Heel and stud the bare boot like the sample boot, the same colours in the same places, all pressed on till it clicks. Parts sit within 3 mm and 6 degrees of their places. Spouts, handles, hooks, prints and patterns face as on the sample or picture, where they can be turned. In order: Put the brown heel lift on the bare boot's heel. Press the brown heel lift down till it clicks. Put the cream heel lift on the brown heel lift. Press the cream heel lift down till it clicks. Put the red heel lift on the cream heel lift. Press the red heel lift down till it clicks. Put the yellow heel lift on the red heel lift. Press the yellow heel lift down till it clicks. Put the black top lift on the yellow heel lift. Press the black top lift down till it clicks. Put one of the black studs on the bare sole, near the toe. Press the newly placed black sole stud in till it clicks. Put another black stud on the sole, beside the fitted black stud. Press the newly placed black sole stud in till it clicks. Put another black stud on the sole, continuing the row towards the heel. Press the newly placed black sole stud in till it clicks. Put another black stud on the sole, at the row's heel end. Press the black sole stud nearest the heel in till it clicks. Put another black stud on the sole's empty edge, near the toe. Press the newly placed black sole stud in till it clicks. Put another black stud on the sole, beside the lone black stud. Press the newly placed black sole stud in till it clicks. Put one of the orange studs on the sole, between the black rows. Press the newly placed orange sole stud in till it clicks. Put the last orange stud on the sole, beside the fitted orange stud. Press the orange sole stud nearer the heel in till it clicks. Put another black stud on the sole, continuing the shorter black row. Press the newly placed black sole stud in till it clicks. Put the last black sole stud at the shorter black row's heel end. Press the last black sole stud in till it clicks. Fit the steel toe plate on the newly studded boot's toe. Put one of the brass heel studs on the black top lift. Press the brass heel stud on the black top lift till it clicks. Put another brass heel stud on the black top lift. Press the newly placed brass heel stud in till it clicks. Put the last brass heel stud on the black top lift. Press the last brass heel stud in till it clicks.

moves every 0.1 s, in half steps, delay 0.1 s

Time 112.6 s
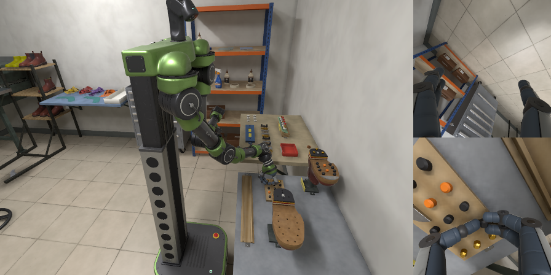C528 R586725513499600500427500568004t500489629i512509630m488511631e512637473 L506698632506588547421533449126t500575645i512426647m488426647e486652534

R506422451502502499500
R508410428
R511404411500504500500
R510402404500504500500
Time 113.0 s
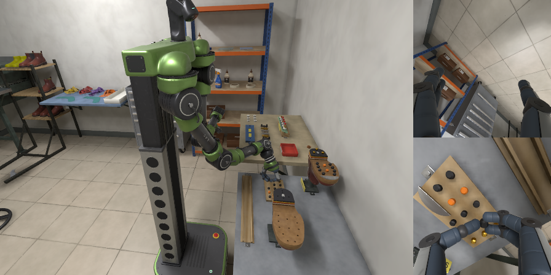C528 R588712506500600501427499569004t500489629i512509630m488511631e506643464 L506698632506588547421533449126t500575645i512426647m488426647e486652534

R512402399
R512402399500504500500
R511402397498506501500
R511402397
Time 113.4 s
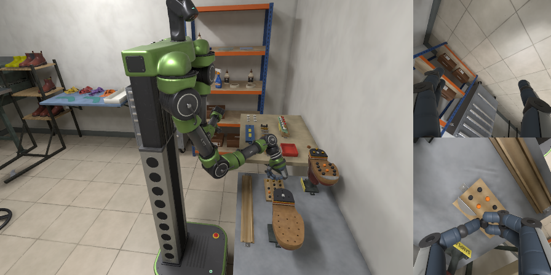C528 R590696489500600501429499570004t500489629i512509630m488511631e503647456 L506698632506588547421533449126t500575645i512426647m488426647e486652534

R511404397498506501500
R511404397
R511404397499504498500
R509408394499504498500
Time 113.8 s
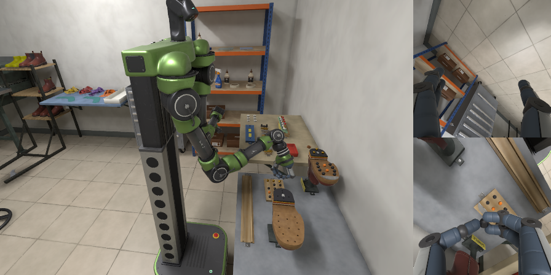C528 R592680473500600501431499572004t500489629i512509630m488511631e504647452 L506698632506588547421533449126t500575645i512426647m488426647e486652534

R505414389
R498424384498504501500
R491434378498504501500
R481450372498506501500
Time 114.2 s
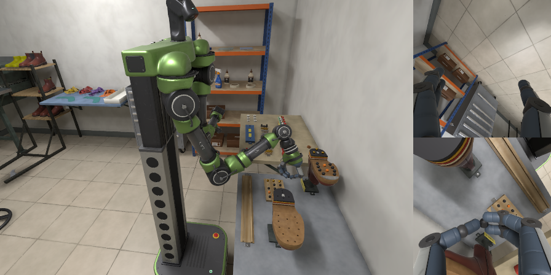C528 R593666454500600501433500574004t500489629i512509630m488511631e506647447 L506698632506588547421533449126t500575645i512426647m488426647e486652534

R473464369
R465478366500504500500
R461488366500504500500
R458494365500504500500
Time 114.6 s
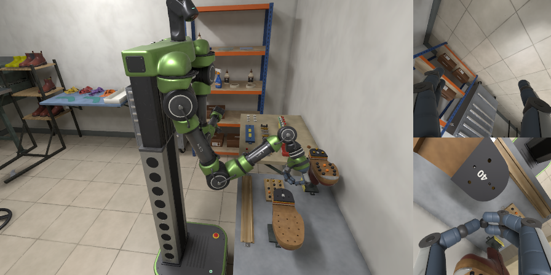C528 R589660433500600501435499576004t500489629i512509630m488511631e503648440 L506698632506588547421533449126t500575645i512426647m488426647e486652534

R456498366498504501500
R456500366498504501500
R457500368497506499500
R457500368
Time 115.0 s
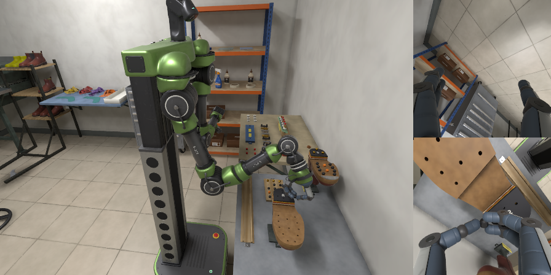C528 R582660410500600501436499577004t500489629i512509630m488511631e499650434 L506698632506588547421533449126t500575645i512426647m488426647e486652534

R457500372500504500500
R460502382500504500500
R466504395
R470508414
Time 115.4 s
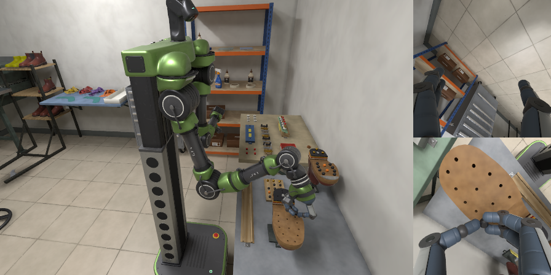C528 R576660390500600501438499579004t500489629i512509630m488511631e497650429 L506698632506588548421533449126t500575645i512426647m488426647e486652534

R477512433498502501500
R485518459
R491520480
R495516494
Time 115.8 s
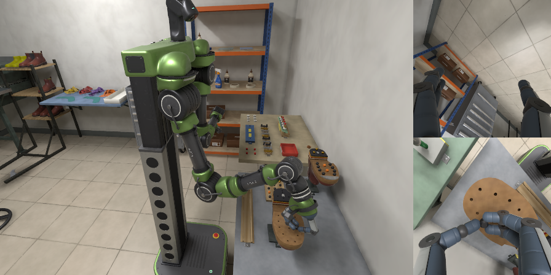C528 R573662379500600501439499579004t500489629i512509630m488511631e496650427 L506698632506588548421533449126t500575645i512426647m488426647e486652534

R497510499
hold
hold
hold
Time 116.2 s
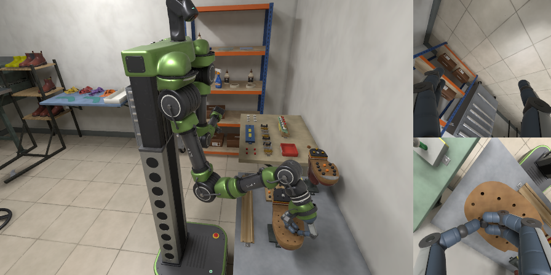C528 R572664379499600500439499579004t500489629i512509630m488511631e495650427 L506698632506588548421533449126t500575645i512426647m488426647e486652534

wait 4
R499498503
hold
hold
hold
R502502495
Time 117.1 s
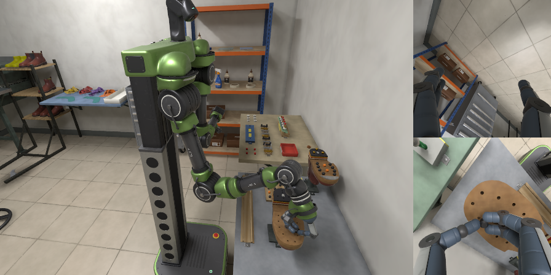C528 R573664379500600500439499579004t500489629i512509630m488511631e495650427 L506698632506588548421533449126t500575645i512426647m488426647e486652534

R505506491t500503498m500499500
R506508490
R504508494
R499508498
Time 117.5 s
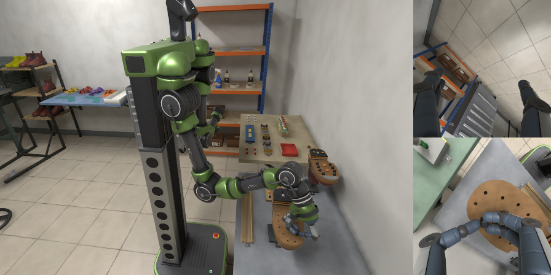C528 R574665377500600500439499579004t500489629i512510630m488511631e496650427 L506698632506588548421533449126t500575645i512426647m488426647e486652534

R498506501
R496506502
R498504501
hold
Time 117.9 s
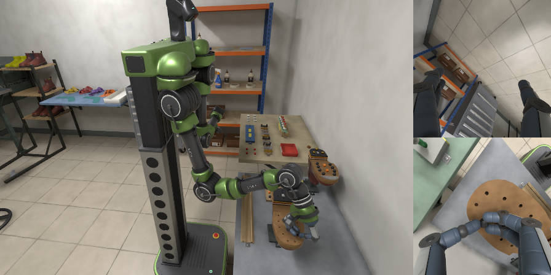C528 R574667377500600500439499579004t500489629i512509630m488511631e495650427 L506698632506588548421533449126t500575645i512426647m488426647e486652534

hold
R498502501
hold
Rm500498498
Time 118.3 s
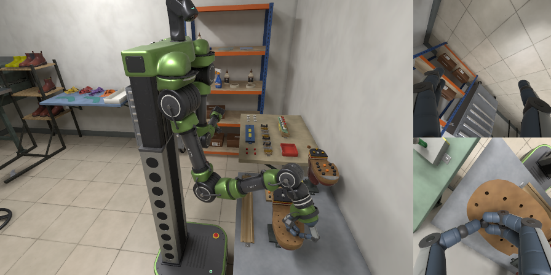C528 R574667377500600500439499579004t500490629i512509630m488511631e495650427 L506698632506588548421533449126t500575645i512426647m488426647e486652534

hold
hold
R498502501t500501500i500499500m500499500
R498504501t500500501i500500501m500500501
